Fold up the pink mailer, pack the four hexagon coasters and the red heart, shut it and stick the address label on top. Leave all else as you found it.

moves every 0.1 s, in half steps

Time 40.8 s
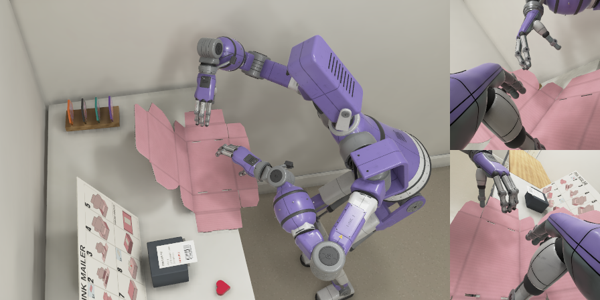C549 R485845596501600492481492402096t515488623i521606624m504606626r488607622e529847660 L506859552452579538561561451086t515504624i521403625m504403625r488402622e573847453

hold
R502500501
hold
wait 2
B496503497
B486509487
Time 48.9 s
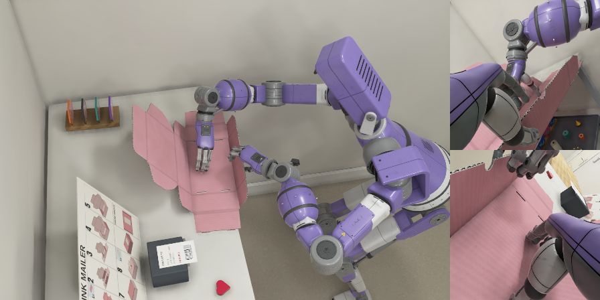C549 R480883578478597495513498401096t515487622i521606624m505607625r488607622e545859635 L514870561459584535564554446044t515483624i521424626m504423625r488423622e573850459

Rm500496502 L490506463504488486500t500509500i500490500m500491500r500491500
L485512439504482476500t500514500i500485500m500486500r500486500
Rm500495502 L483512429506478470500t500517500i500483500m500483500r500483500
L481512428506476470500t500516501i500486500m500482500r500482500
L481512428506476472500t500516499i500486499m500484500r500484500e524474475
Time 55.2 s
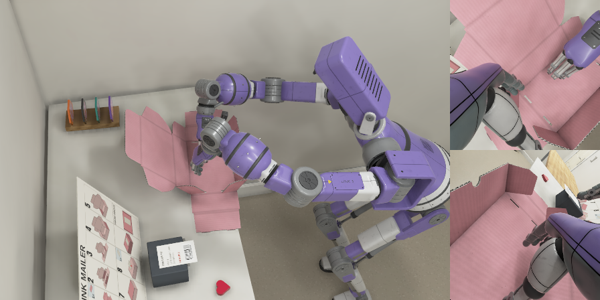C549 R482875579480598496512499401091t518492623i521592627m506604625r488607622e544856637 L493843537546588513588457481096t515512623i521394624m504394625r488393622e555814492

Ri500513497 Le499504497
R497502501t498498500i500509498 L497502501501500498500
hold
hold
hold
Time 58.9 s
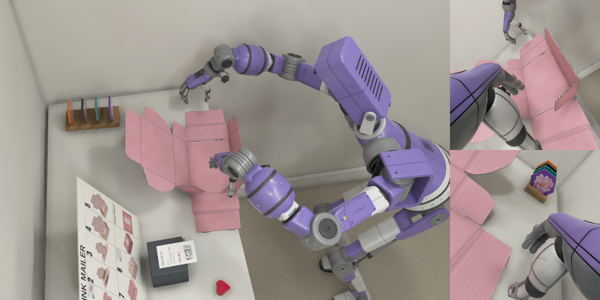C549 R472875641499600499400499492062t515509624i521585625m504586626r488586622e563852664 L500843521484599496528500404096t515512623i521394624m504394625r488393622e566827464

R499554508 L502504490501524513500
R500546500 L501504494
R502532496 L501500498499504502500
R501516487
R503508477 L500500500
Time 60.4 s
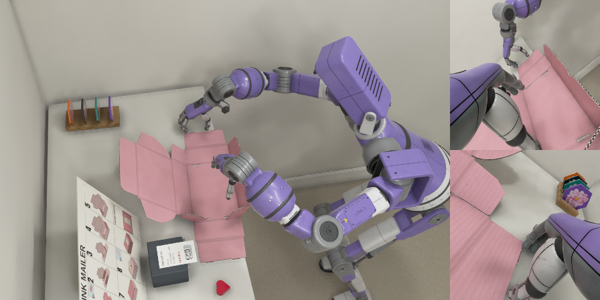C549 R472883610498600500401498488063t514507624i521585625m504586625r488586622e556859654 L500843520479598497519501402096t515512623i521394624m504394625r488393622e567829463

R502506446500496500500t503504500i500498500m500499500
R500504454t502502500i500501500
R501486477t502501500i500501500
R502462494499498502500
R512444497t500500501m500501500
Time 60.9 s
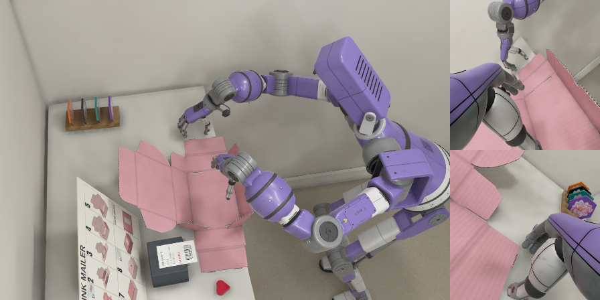C549 R473878603498600500401498486062t516509624i521586625m504585625r488586622e552859649 L500844520479598497519501402096t515512623i521394624m504394625r488393622e567829463

R527442488t499500500
R538438477
R541444472
R526466481
R509488493
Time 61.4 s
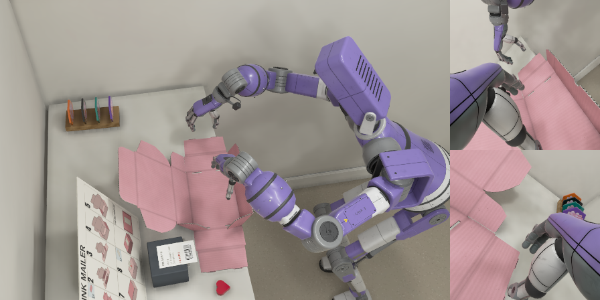C549 R481865597498600500401498486062t515509624i521586625m504586625r488586622e550855649 L500844520479598498519502402096t515512623i521394624m504394625r488393622e567829463

hold
hold
hold
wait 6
R511498496496496500500t500497500i500502500m500502500r500502500 L497522507505486493500
R520494489492490503500t500491500i500508500m500508500r500508500e514500519 L494542515509472489500
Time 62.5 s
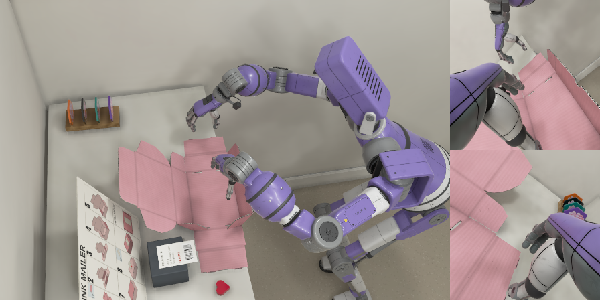C549 R482865597498600499401498484063t515508624i521586625m504586625r488586622e551855649 L500845521481598498523503403096t515512623i521394624m504394625r488393622e567830463

R524494489491488505500t500486500i500513500m500513500r500512500 L493550517509468489500
R526494490492488503500t500484499i500513500m500517500r500516500 L493550517509468489500
R524494491492488503500t500487499i500510500m500514500r500510500 L493552517512468488500
R522494490492488503500i500507499r500507500 L493556517512468488500
R523496488492488503500i500504499r500505500 L497566512508474491500e510528491
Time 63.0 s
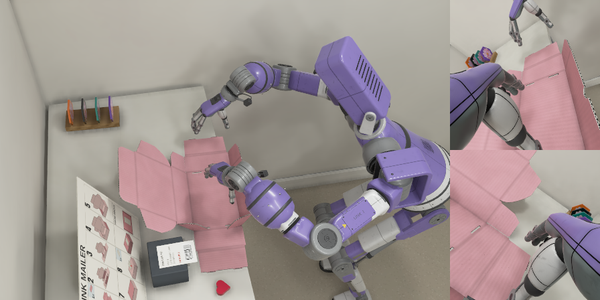C549 R488863594495599491404492474096t515489623i521603625m504606626r488603622e555856654 L498860526493600504552507415096t515512623i521394624m504394625r488393622e568837462

R524494489490488502500t500499500 L500578509505482493500e513532490
R524494489490490502500r500502500 L504582506503490497500e512538492
R523496488492490503500 L507580503e514538493
R522496490492488503500 L514556502
R524494489491488505500 L519526502
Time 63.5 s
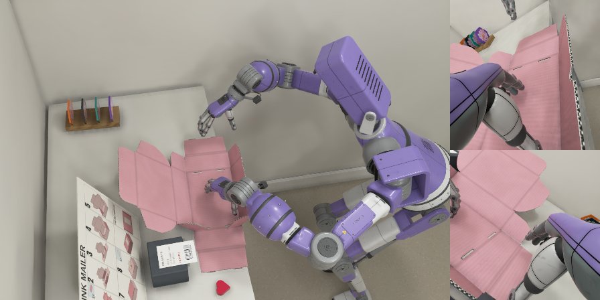C549 R494862590493598482408487464096t515488623i521605624m504606626r488607622e559857658 L500879527496600506560507420096t515512623i521394624m504394625r488393622e572846459

R524494489491488505500 L522512505
R524494491492488503500 L522506505
R522494490490488502500 L521502502
R523496488490488502500 L519502502
R524494489492488503500 L513500501
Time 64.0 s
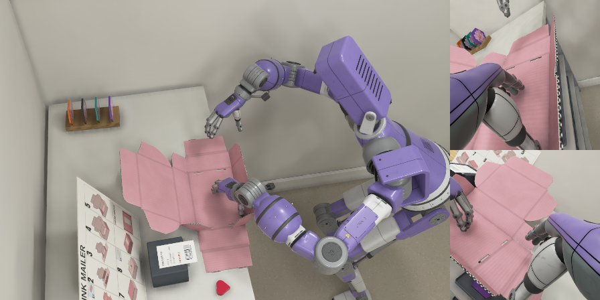C549 R501860586491596473413480455096t515488623i521605624m504606626r488607622e564859662 L506881528495600506559507420096t514512623i521394624m504394625r488393622e575847456

R524496489492488503500 L500498500
R523494488491488505500 L478490495497504501500
R522496490492488503500 L458484491496508505500
R522496490492488503500 L456488490494518508500
R520496489492490503500 L465500491492528509500
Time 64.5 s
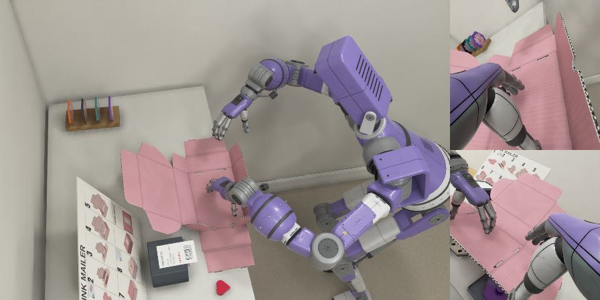C549 R507858583491593465419473448096t515488623i521605624m504606626r488607622e568860665 L499879526493600503553507416096t515512623i521394624m504394625r488393622e571846460

R514496493495494502500 L468504493491532511500
L470506494490532513500
L471508492490532513500
L471510492491530511500
L476514494494524508500
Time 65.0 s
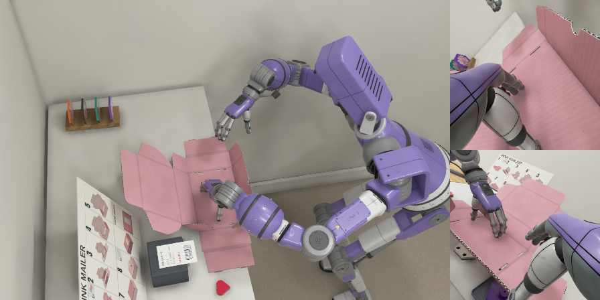C549 R509858582491593463421471446096t515488623i521605624m504606626r488607622e569860665 L490881524482598499525503403096t515512623i521394624m504394625r488393622e566846467

L486518496495516507500
L494522499
L498522499
L499522497
Lt499498501
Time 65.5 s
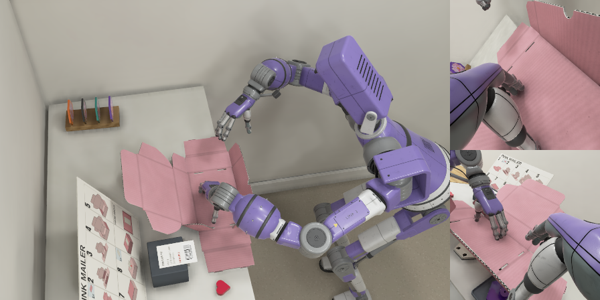C549 R509858582491592463421471446096t515488623i521605624m504606626r488607622e569860665 L489883524478598498518502402096t516514622i521394624m504394625r488393622e565847469

hold
Lt499497501m500499500
L499522497
hold
R494502499 Lt499497501
hold
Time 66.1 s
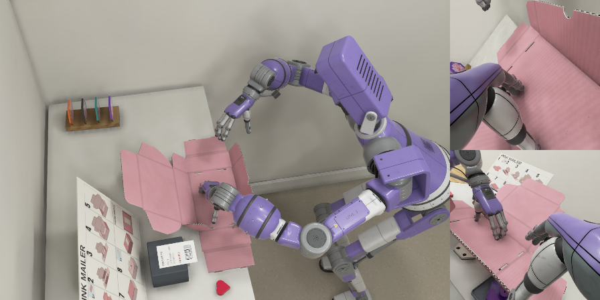C549 R509858582491592463421471446096t515488623i521605624m504606626r488607622e569861665 L489883524478598498518502402096t515514623i521394624m504394625r488393622e565848469

R494502498 Lt499496501m501499501
R496502498
Lm501498501
Lt499495502
L499522497499502497500
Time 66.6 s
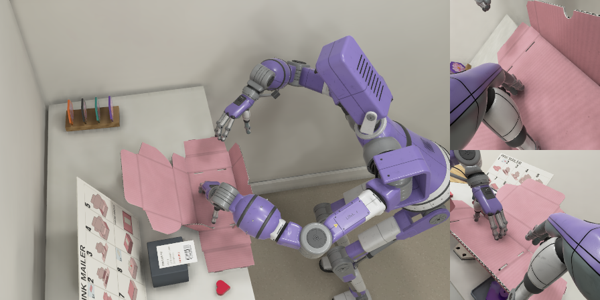C549 R509858582491592463421471446096t515488623i521605624m504606626r488607622e569861665 L489883524478598498518502402096t515513623i521394624m504394625r488393622e565847469

Le500500500
R495508496 L498522499
R486542481498498499500 Lt499495502
R474576465 Lm501499500
R459572465
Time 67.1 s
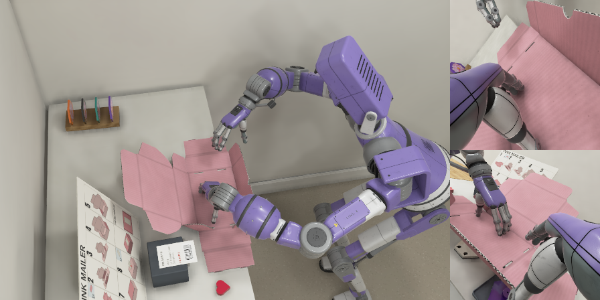C549 R505868577492592462421471445096t515488623i521605624m504607626r488607622e568865662 L488883524478598499518502402096t515513623i521394624m504394625r488393622e565847469

R447550471
R440510476499498502500 Lt499495502i501500500
R440478476498498506500 Li501501500
R447464466496498509500 Lt499494502
R460466452493498512500 Li500502500
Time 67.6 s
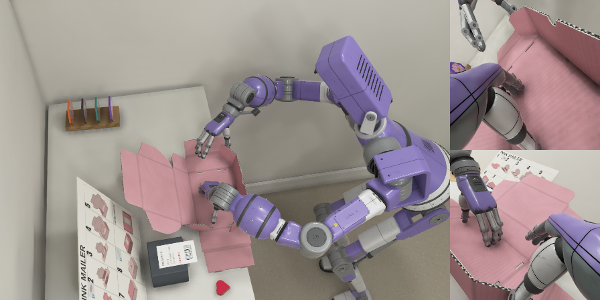C549 R491866569488591460424466445096t515486622i521605624m504607626r488607622e559868651 L488883524478598498518502402096t515513623i521394624m504394625r488393622e565846469

R477472438491500511500t500502501 Li500503501
R493484431492506509500 Li500504501
R505494439497520507500 Li500507502
R513504451498528504500t502503501 Lt499493502
R512504468497524503500 Li500509503m501498500
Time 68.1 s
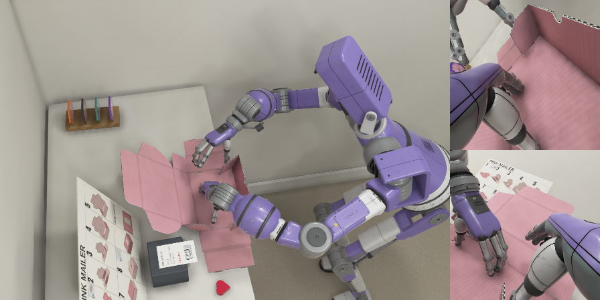C549 R490863553477588458420458457096t514488623i521605624m504607626r488607622e553872639 L488883524478598499518502402096t515513623i521395624m504394625r488393622e565847469

R505500489499512502500t503502501 Li500511503
R499482502
R494462513501500498500 Li500512503
R491440535501500487500t502500500 Lt499492502i500512503
R485434559501500477500t501499500 Li500512503m499501500
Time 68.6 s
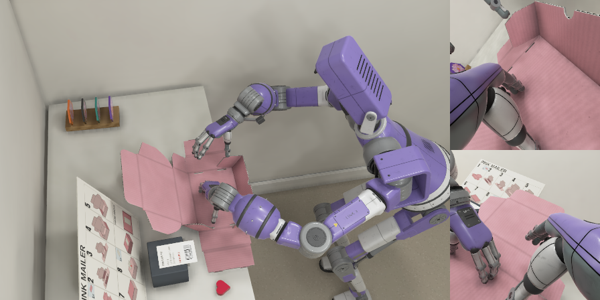C549 R490853558480589459416463460096t517490624i521605624m504607626r488607622e551868638 L488883524478598499517503402096t515514622i520396625m505392625r488393622e565847469

R473448578502500470500 Lt499491503i500512503
R463476584504500467500t499498500
R453514582504500467500t499499500 Lt500490503m500501500
R445544576503500468500 Li501512503
R440558574503500468500t499499500 Lt500490503
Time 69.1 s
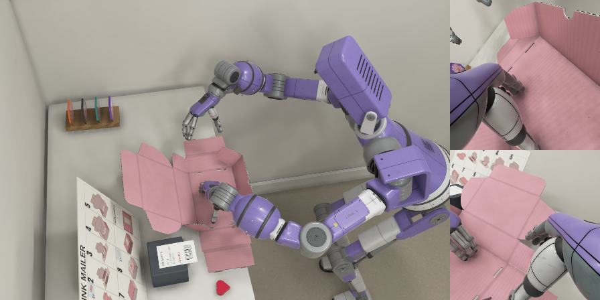C549 R480854580508592461409490459096t516488623i521605624m504607626r488607622e548858643 L489883524478598499517503402096t514514622i520397625m504393625r488393622e565847469

R435562570504500467500 Lt500489503
R434566548504500467500
R433566519502500470500
R442564492502500475500 Lt501489503
R454558471504502480500
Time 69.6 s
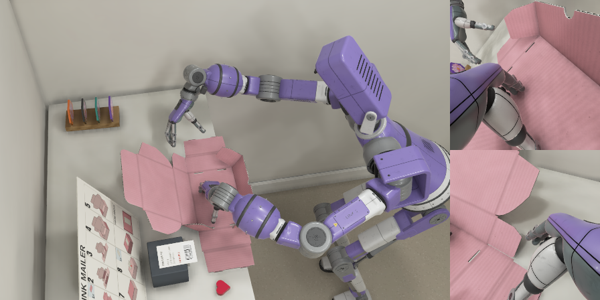C549 R465871588534586462411517458096t515488623i521605624m504607626r488607622e540849631 L488883524478598499517503402096t515513623i521397625m504394625r488393622e565847469

R466546459505502483500
R491524455505500489500
R518498460507500494500 Lt501488503
R532472477508502491500 Li501512502
R540454487511500490500
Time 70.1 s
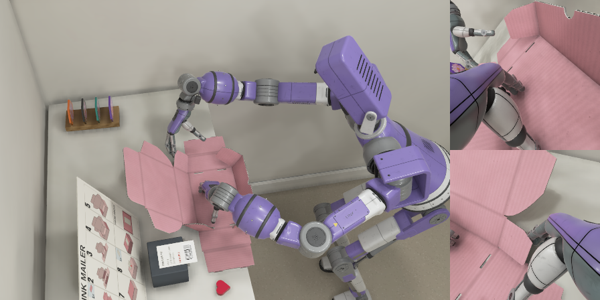C549 R468870579543583466413529460096t515488623i521606624m504607626r488607622e537845622 L488883524478598499517503402096t515513623i521397625m504394625r488393622e565846469

R547452477516496489500
R546460463517494490500 Li501512503
R541472446520490494500 Li501513503
R532484436522486499500 Lt501488503
R518494427525480502500 Li501512503
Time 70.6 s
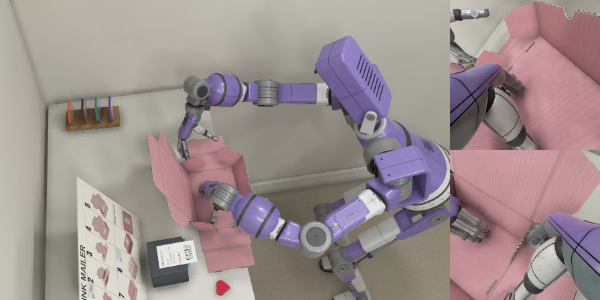C549 R480862567549586486418540460096t515488623i520606624m504607626r488607622e536842617 L488883524478598499517502402096t515513623i521397625m504394625r488393622e565846469

R503502434525478502500i502500500 Lt501488503
R497506453516482503500
R494504478508488501500
R496490494504494502500i501503499 Lt501488503
R497466501i501504499e498470499
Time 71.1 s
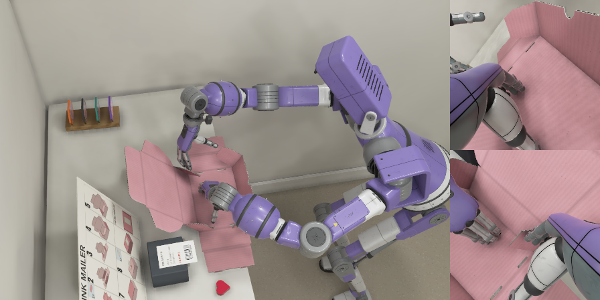C549 R480860559548588502422544455096t515488623i521603625m504607626r488607622e534835604 L488883524478598499517502402096t515512623i521397625m504394625r488393622e565846469

R500434509i501505499e499446506
R503416512e502436501
R503444508i500501500
R499484502i499499500 Lt501489503
hold
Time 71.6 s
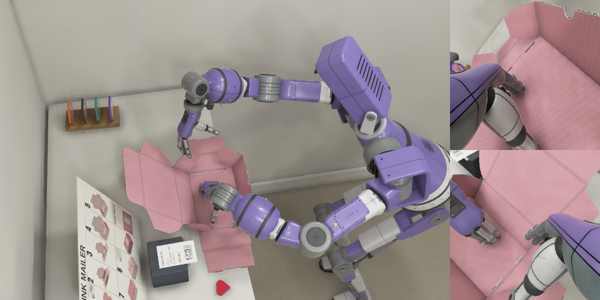C549 R481847562548588502422544455096t515488623i522606624m504607626r488607622e535824605 L488883524478598499517502402096t515512623i521397625m504394625r488393622e564846469

Lt501490502
hold
Lt501491502
hold
Lt501492502
Lt501493501
Lt501494501
Lt501495501
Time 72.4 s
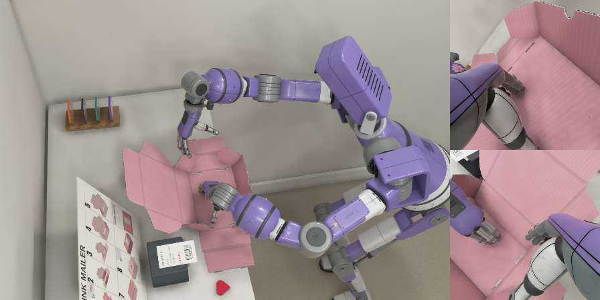C549 R481847562548588502422544455096t515488623i521606624m504607626r488607622e535824605 L488883524478598498517502402096t515512622i521397625m504394625r488393622e565846469

R503504508498500504500t500510502i500490502m500494500r500494500
R514508523494500513500t500516502i500484502m500489500r500489500
R523510536491502520500t500515501i500485501m500489500r500489500
R533512545490502524500t500511500i500489500m500489500r500489500
R539514552488502528500t500509500i500490500m500488500r500489500
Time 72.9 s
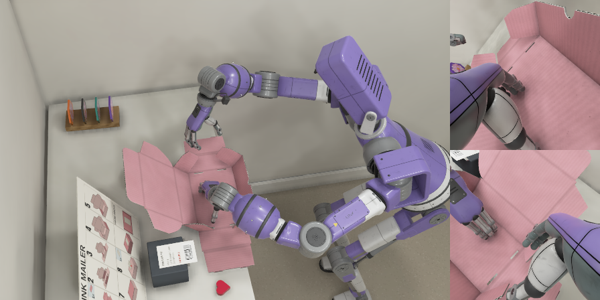C549 R487849569532595496416527453070t515505625i521588626m504593626r488593622e536836622 L488883524478598499517502402096t515513622i521397625m504394625r488393622e564846469

R543516558486502531500t500510500i500490500m500488500r500489500
R544518558486502531500t500504500i500496500m500489500r500489500
R544518558486502531500t500502500i500497500m500495500r500495500e560546607
R541518557486502531500t500502500m500496500r500496500
R536522553488504532500
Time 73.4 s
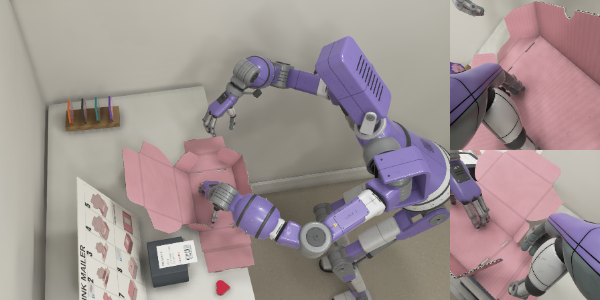C549 R498854585501599484411493454053t515512625i521580626m504581626r488581622e551851652 L488883524478598499517502402096t515513622i521397625m504394625r488393622e564847469

R526524542488506532500
R516530533490506533500t500503499i500497499m500498499
R507534525493508532500t500501500i500500499m500500499 Lt502495501
R501536522493510532500
R500536520493508532500i500502500m500501500
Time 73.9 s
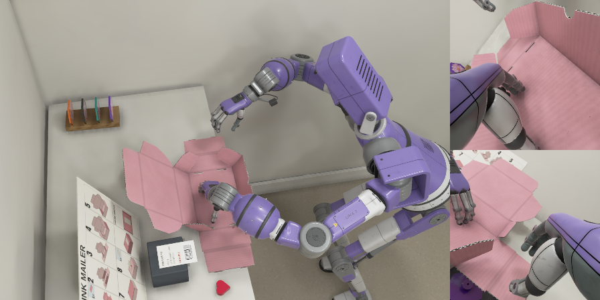C549 R501862593468592478415462463050t515514625i521579625m504579625r488580622e572857669 L488883524478598499517502402096t515512622i521397625m504394625r488393622e564847469

R500538520492508534500
R498540519492510534500
R499546517493508532500
R500558515493508532500
R497574512495506526500
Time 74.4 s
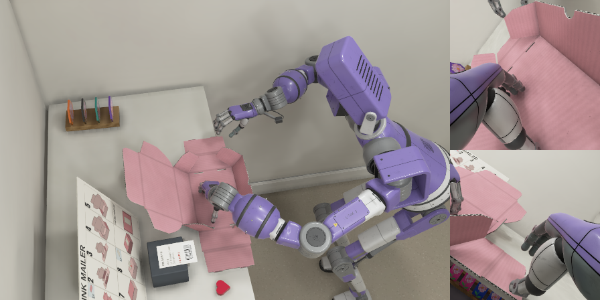C549 R500874597440576475429435472051t515514625i521580625m504580625r488580622e590864675 L488883524478598499517502401096t515512622i521397625m504394625r488393622e564847469

R487584505495504515500
R472570499495502511500
R457534494496502514500
R458488491498496510500
R474444489500488500500 Lt502496501
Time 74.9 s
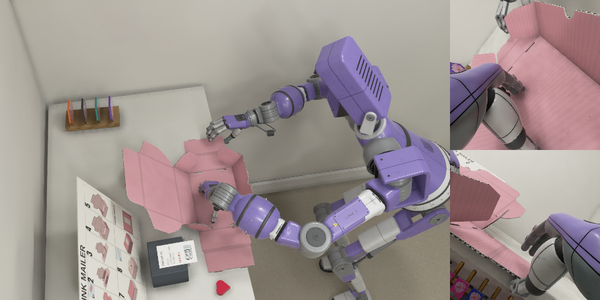C549 R492881596433568472437427473051t515514625i521580625m504580625r488580622e594879667 L488883524478598498517502401096t515512622i521397625m504394625r488393622e564847469

R487420484504480491500
R491416474506474485500
R493424466510472482500t499502499e440400518
R493428456512470481500e438428497
R495438446512468483500t499503499
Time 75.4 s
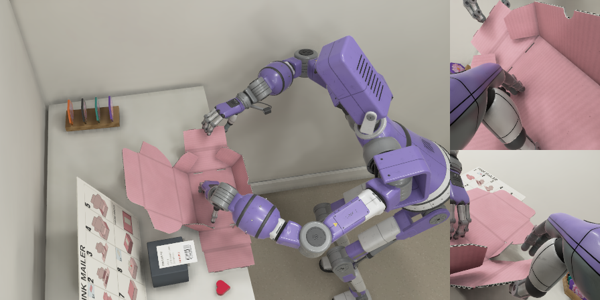C549 R491860587451579464437439452052t515513624i521580625m504580625r488580622e577854673 L488883524478598499517502402096t515513622i521398625m504394625r488393622e564846469

R499448436512466483500t499503500
R501456426513466484500t500503500
R504466417515466487500
R506476411514470489500t501503500
R507488409514474489500t501504500 Li502511502
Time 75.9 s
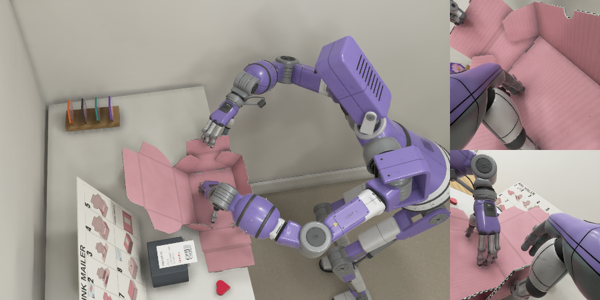C549 R493851566473589463448454428051t514513624i521580625m504580625r488580622e557851659 L488883524478598499517502402096t515512622i521398625m504394625r488393622e564847469

R508500412513478490500
R510514413512480492500
R510524417512482492500
R509530419514484493500t502503500
R507524440511488496500e476496450
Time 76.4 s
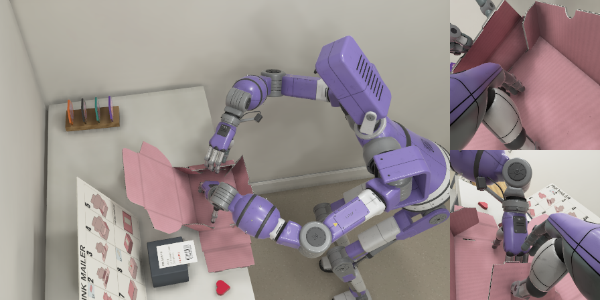C549 R496856544486595471459468414052t513513624i521580625m504580625r488580622e543850639 L488883524478598499517503402096t515513622i521398625m504394625r488393622e564847469

R502514470t503505500e489492480
R495498511496504500500t503505500e506500516
R490482552488512503500t503504500
R485476579486518507500
R483480589485520509500t502500501
